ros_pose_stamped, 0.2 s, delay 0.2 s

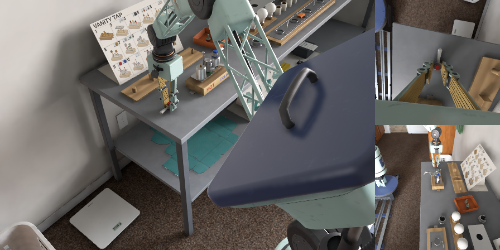R 849 -300 831, 0 0 -100, 100 5 0, 27. Base. Camera -39 521 1842, 50 -52 -69, -75 -66 -5
pose: {position: {x: 0.8487, y: -0.2996, z: 0.8313}, orientation: {x: 0.690, y: 0.724, z: 0.001, w: 0.000}}
gripper: {position: 0.0268}
base: {forward: 0.0000, left: 0.0000, turn_left: 0.000}

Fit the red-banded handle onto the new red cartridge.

pose: {position: {x: 0.8468, y: -0.3391, z: 0.8894}, orientation: {x: 0.699, y: 0.715, z: -0.001, w: -0.003}}
gripper: {position: 0.0213}
